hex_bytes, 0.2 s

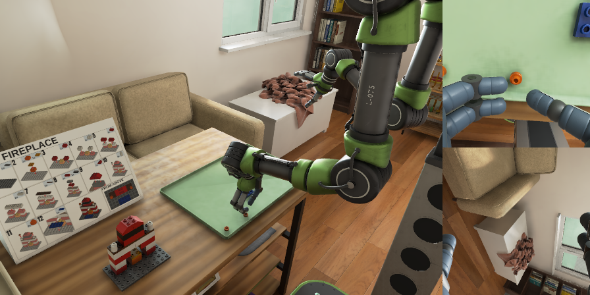R 383 482 1390, -45 50 74, -34 -86 38, 126, tips 0 -75 146, 12 74 147, -12 74 147. L 115 711 850, 0 100 0, 68 0 73, 18, tips 0 18 130, 12 -17 130, -12 -16 130. Base. Camera 751, 2 50 87, 100 -4 0

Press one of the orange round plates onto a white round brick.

80080080080080080000080080080080080080080080080080580392D800800800DC8800800800800800800800800800800800800
